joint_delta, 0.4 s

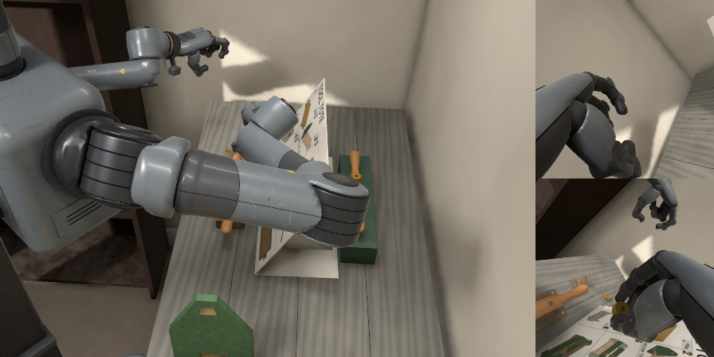R joints 54 61 -80 117 36 -25 22, 537 -27 220, 27 11 -96, 37 90 21, 13, tips 17 31 124, 25 62 124, 6 60 125, -14 42 56. L joints 11 47 -30 110 -3 -42 52, 637 234 267, 49 1 -87, -87 11 -48, 21, tips 17 -20 108, 26 -72 109, 6 -44 75, -13 -40 67. Torso joints 802. Base. Camera -188 -747 1063, 53 50 -69, 69 -72 0

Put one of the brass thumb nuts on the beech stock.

R630342361349772501360487t501513496i500495499m500493497r500500500 L500500500500501501500500t500500500i500500500m500500500r500500501
